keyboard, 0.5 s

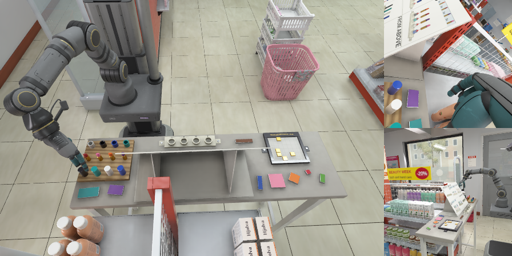R -340 599 317, 0 100 0, 72 0 -69, 47, tips 13 -1 104, 13 80 106, 5 37 62. Base. Camera 1631, 1 81 59, 100 -1 0

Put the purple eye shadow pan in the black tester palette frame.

> d43 f55 s18 q21
